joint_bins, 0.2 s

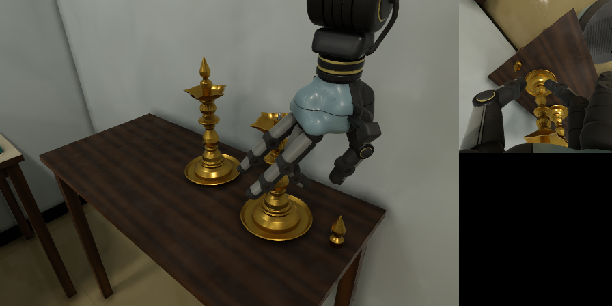R joints 43 54 36 107 -46 34 -139, 680 -144 216, 3 8 -100, -94 34 0, 35, tips 0 -30 176, 30 122 160, 0 28 178, -30 125 157. Torso joints 697. Camera 346 -462 522, 40 77 -50, 88 -48 -4

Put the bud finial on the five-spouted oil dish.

120 138 126 116 116 137 111 60 128 128 128 128 128 128 128 128 128 128 128 128 128
